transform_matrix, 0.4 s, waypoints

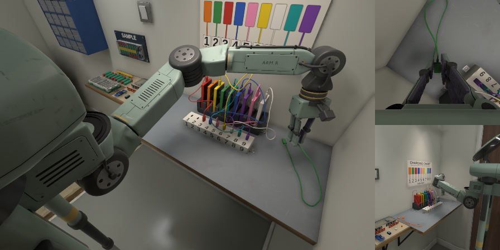R 698 -367 105, -12 -11 -99, -64 77 -1, 16. Base. Camera 168 -330 534, 58 47 -66, 60 -80 -4
matrix: -0.757 -0.643 -0.117 0.698 -0.634 0.765 -0.109 -0.367 0.159 -0.008 -0.987 0.105; gripper: 0.016
base: 0.000 0.000 0.000

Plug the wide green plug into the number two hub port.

matrix: -0.388 -0.912 -0.135 0.605 -0.857 0.411 -0.310 -0.329 0.338 -0.005 -0.941 0.142; gripper: 0.013
